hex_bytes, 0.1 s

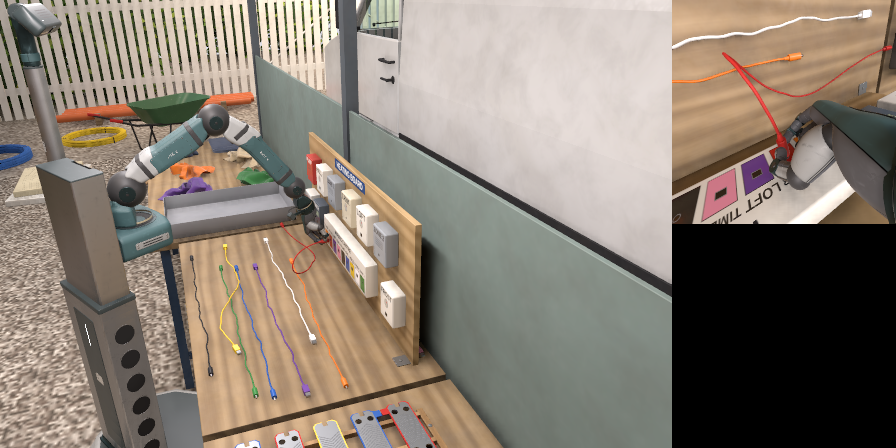R -66 850 1773, 71 63 -32, -30 68 66, 3, tips 18 34 106, 19 59 107, 7 45 63. Base. Camera 964, -2 40 92, 100 4 0

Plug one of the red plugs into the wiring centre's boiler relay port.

7F17F1811800800800FFF800800800800800800800800800800800800
